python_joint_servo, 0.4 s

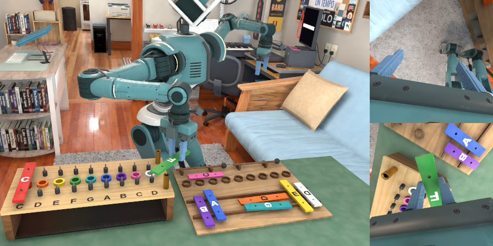R joints 102 102 -99 117 -91 93 109, 304 -473 188, 1 0 -100, 100 -5 1, 29. L joints 29 113 -16 128 115 -89 29, 283 387 294, 0 0 -100, 0 -100 0, 110. Torso joints 393. Base. Camera 755 -1245 704, -44 80 -41, 86 51 6
right.servo_j([1.784, 1.772, -1.725, 2.047, -1.583, 1.630, 1.900])
right.gripper.move(0.029)
left.servo_j([0.506, 1.964, -0.274, 2.235, 2.001, -1.559, 0.509])
left.gripper.move(0.110)
torso.move(0.393)
base.move(0.000, 0.000, 0.000)

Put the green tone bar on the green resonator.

right.servo_j([1.841, 1.891, -1.743, 2.034, -1.609, 1.675, 2.077])
right.gripper.move(0.021)
left.servo_j([0.507, 1.964, -0.275, 2.236, 2.000, -1.558, 0.509])
